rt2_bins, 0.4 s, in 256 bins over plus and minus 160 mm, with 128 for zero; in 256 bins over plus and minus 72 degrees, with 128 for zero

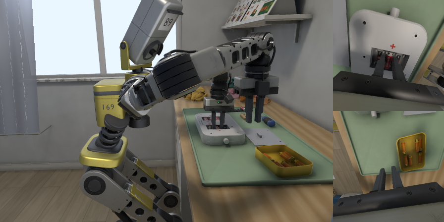R 398 -311 162, 0 0 -100, 99 13 0, 17. L 353 -58 48, 0 0 -100, -100 1 0, 20. Base. Camera 136 -999 383, 1 96 -27, 100 -2 -2

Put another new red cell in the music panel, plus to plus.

0 128 128 128 128 128 128 216 131 134 152 128 128 133 190 128 128 128
